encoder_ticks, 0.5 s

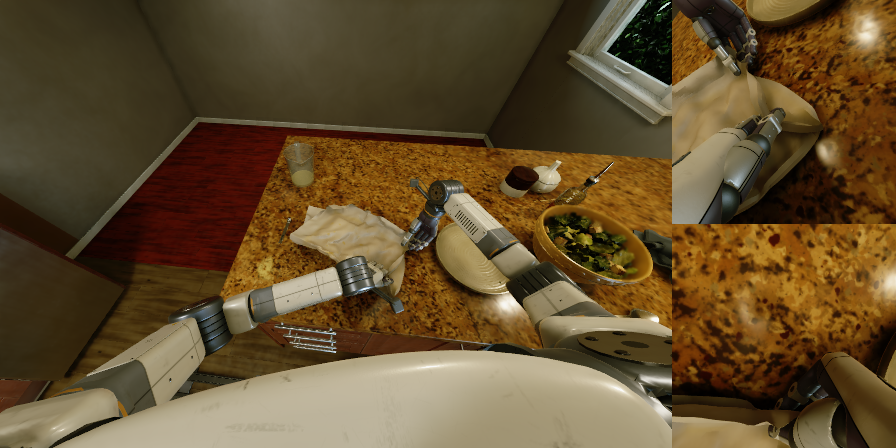R joints 28 40 -29 74 60 -92 73, 497 -315 935, -37 68 -63, 28 -57 -77, 0, tips 14 40 125, 20 50 125, 4 46 125, -12 47 121, -28 49 109. L joints 35 5 -80 98 21 -79 38, 342 -137 938, -14 16 -98, -66 72 21, 29, tips 56 -104 74, 27 -143 98, 4 -154 102, -18 -145 98, -40 -123 85. Torso joints 895. Base. Head -9 53. Camera 122 -11 1598, 59 -10 -80, -16 -99 0
2369,2507,1718,2891,2727,999,2879,0,14,40,125,20,50,125,4,46,125,-12,47,121,-28,49,109,2449,2103,1133,3168,2287,1151,2475,29,56,-104,74,27,-143,98,4,-154,102,-18,-145,98,-40,-123,85,895,0,0,2048,1945,2652

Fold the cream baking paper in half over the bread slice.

2367,2503,1717,2883,2728,1004,2875,0,17,62,117,19,37,121,5,43,123,-12,47,121,-28,49,109,2434,2129,1127,3207,2270,1146,2486,28,56,-104,74,27,-143,97,5,-152,104,-18,-146,96,-39,-123,85,894,0,0,2048,1943,2652
